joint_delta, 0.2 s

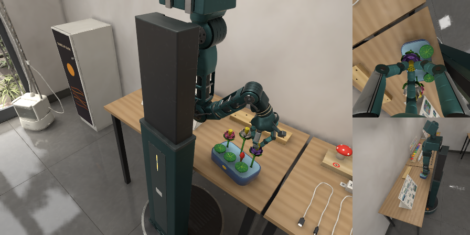R joints 83 -4 143 20 -102 156, 147 -268 193, -2 -2 -100, -65 76 0, 12, tips 0 -15 152, 13 8 152, -11 7 152. Torso joints 760. Base. Camera -563 -556 845, 53 59 -61, 75 -66 1

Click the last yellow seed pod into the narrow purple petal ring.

R499491492498517495498t500521488i473485481m527485479
